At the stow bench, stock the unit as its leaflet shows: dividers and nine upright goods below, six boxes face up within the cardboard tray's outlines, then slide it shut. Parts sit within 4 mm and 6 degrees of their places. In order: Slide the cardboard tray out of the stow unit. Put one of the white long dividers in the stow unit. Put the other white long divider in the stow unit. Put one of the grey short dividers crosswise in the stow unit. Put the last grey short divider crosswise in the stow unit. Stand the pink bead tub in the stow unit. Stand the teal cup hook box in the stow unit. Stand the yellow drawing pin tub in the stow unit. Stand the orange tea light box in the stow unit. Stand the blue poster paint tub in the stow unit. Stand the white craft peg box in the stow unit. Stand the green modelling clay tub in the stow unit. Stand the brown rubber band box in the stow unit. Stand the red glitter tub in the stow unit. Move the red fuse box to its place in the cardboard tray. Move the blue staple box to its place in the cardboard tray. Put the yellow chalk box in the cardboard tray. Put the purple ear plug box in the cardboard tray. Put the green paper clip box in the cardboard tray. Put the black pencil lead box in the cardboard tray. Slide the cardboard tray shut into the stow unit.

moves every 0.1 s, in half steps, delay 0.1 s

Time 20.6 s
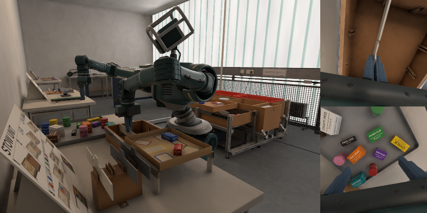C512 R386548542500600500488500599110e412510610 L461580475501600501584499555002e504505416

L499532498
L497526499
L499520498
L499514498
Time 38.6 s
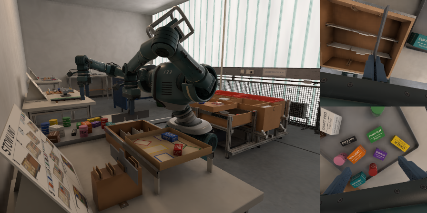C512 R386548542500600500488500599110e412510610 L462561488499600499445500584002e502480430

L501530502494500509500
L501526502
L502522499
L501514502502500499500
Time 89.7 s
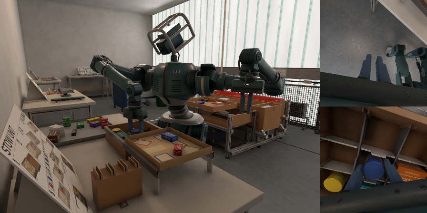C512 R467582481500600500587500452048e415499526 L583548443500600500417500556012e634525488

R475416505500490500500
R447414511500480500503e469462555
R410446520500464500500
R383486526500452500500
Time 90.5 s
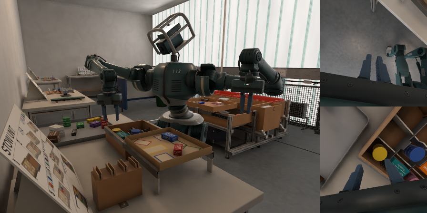C512 R433567488501600500600499498051e398497551 L583548443500600500417500556012e634525488

R367512528500446500500e473522571
R367508528500446500500
R368510529500446500500
R367510528498444501500
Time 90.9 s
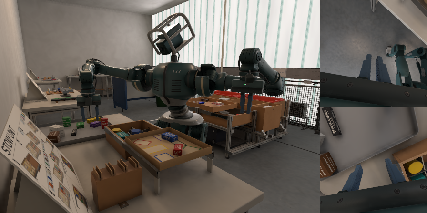C512 R405569494501600500593499536054e392503566 L583548443500600500417500556012e634525488

R367510528499444503500
R365510529501446502500
R368510529501446502503e497512509
R375510526500448500500e499508498
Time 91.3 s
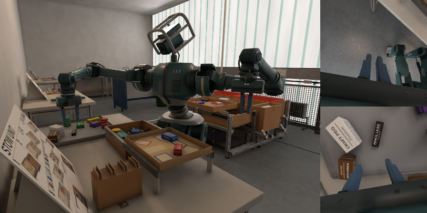C512 R377571500501600500573499568055e390508573 L583548443500600500417500556012e634525488

R398508521498458501500
R428506515500470500500
R463502506501482502500
hold
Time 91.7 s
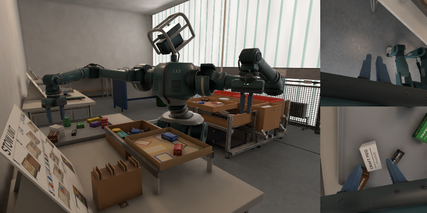C512 R358572505501600500552499585057e390510572 L583548443500600500417500556012e634525488

hold
hold
R499526498
R497552499
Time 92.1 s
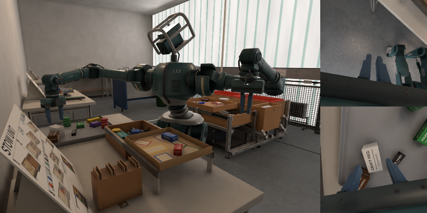C512 R357573504500600501551500586057e390510571 L583548443500600500417500556012e634525488

R498558501
R500542500497500499479
R500524500
R500510500500500500500
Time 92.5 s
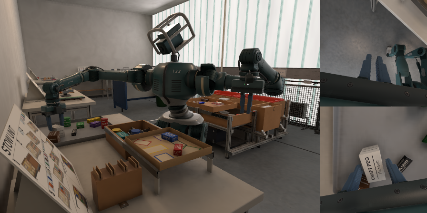C512 R357583504500600500551500586051e389514571 L583548443500600500417500556012e634525488

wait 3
R500502500500500500494
hold
hold
R500474500
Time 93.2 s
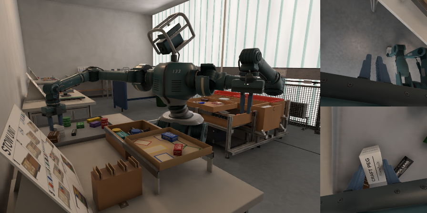C512 R357583504500600500551500586040e389514570 L583548443500600500417500556012e634525488

R500442500
R502404499
R511388498e506454506
R545404496500506500500e506458515
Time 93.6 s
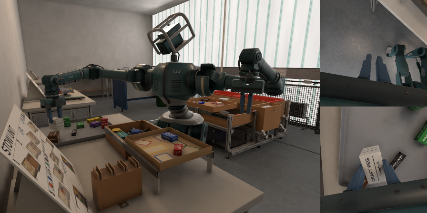C512 R357570504500600500551500586040e390511572 L583548443500600500417500556012e634525488

R586436492500512500500
R614472493500516500500
R627494491502518499500
R633504492502520499500
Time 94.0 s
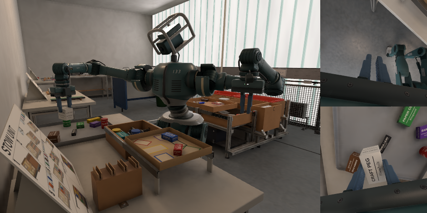C512 R376558503499600500558501582040e390505576 L583548443500600500417500556012e634525487

R634506491499518498500e502490496
R634506491499518498500e504484485
R634506491501518497500e507480471
R634506491501518497500
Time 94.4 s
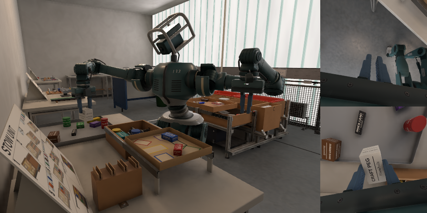C512 R403559501499600500568501573040e391502576 L583548443500600500417500556012e634525487

R634506491499518498500
R634506491499518498500
R633504490501518497500e526470427
R631504491502518499500
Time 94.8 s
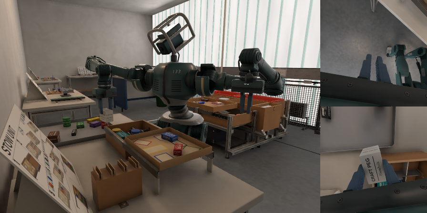C512 R430560499499600500577501564040e393498566 L583548443500600500417500556012e634525487

R625504492500518500500
R600506495499514498500
R570504496501510497500
R537502497
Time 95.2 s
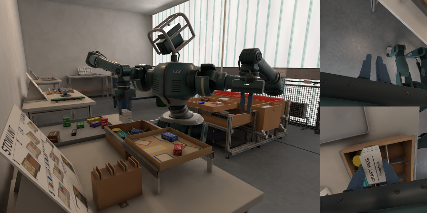C512 R453561498499600500584501555040e400492550 L584548443500600500417500556012e634525488

R513500498499502498500
hold
hold
hold
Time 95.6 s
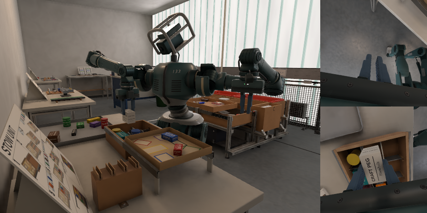C512 R456561498500600500585500553040e402492547 L583548443500600500417500556012e634525488

hold
R497518499
R496538498e500512490
R496556498e500518486
R499564498
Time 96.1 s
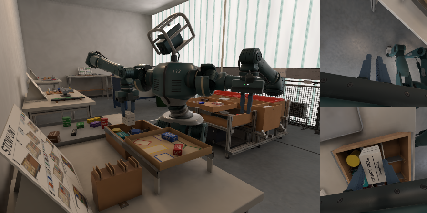C512 R456565498500600500585500553040e402493547 L583548443500600500417500556012e634525488

R501564502
R501558502
R500546500
R500532500
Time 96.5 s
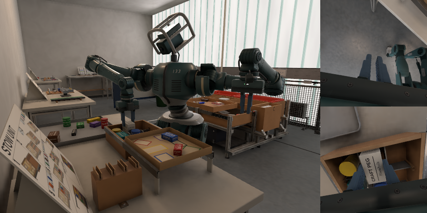C512 R455578497500600500585500553040e402499543 L583548443500600500417500556012e634525488

R500518500
R500508500500500500510
R500504500500500500505
hold
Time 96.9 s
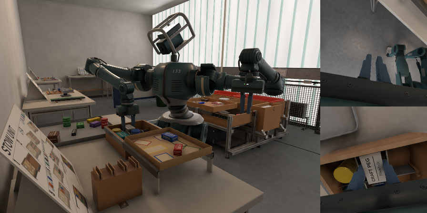C512 R455583497500600500585500553043e401501542 L583548443500600500417500556012e634525488

hold
hold
hold
R500468500
R496436501
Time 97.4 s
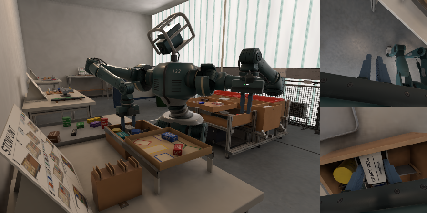C512 R455583497500600500585500553045e401501542 L583548443500600500417500556012e634525488

R475412512500506500500e490456550
R447414526500516500503
R413446542500526500500
R386486556501532502504
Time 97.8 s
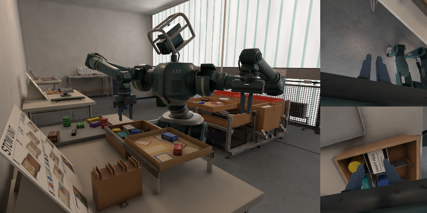C512 R450567500500600500587500549046e399494552 L584548443500600500417500556012e634525488

R370510561501536502500
R371512563501536502500e474542629
R371512563501536502500e486544623
R370512561501538502504e497548613
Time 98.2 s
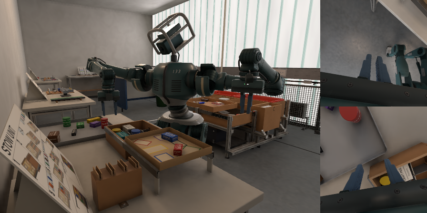C512 R426566512500600499596500527050e391501578 L583548443500600500417500556012e634525488

R370512561501538502500e505550600
R368512563501536502500
R368512563501536502500
R368512563501538502504
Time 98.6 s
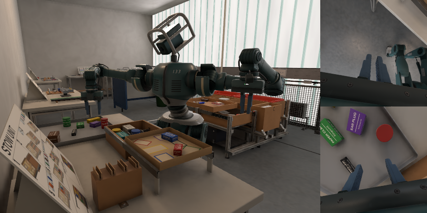C512 R399568525501600499600499500054e392511600 L583548443500600500417500556012e634525488

R368510563502538503500
R370512564504536502500
R368512563501536502500
R373510559501536502503
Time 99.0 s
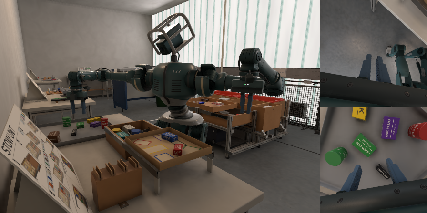C512 R373570538501600500597499474058e394518610 L583548443500600500417500556012e634525488

R398508550502528503500
R427506535502520503500
R459504518
R485502506501504502500
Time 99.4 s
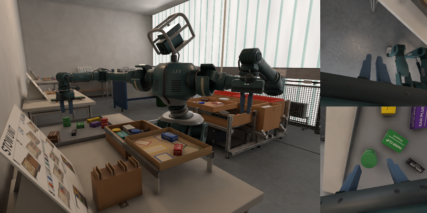C512 R352572548501600500589499455061e394519610 L583548443500600500417500556012e634525488

hold
hold
R501530502
R503556501
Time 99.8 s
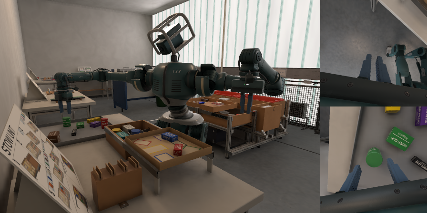C512 R350572549500600500589500454061e394519609 L583548443500600500417500556012e634525487

R504560502
R502544499500500500479
R500526500
hold
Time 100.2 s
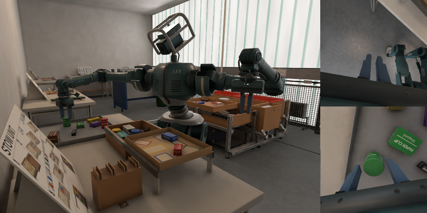C512 R350583549500600501589500454057e394520609 L583548443500600500417500556012e634525487

R500502500
hold
hold
R500502500500500500493
R500502500500500500504
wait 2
R500472500
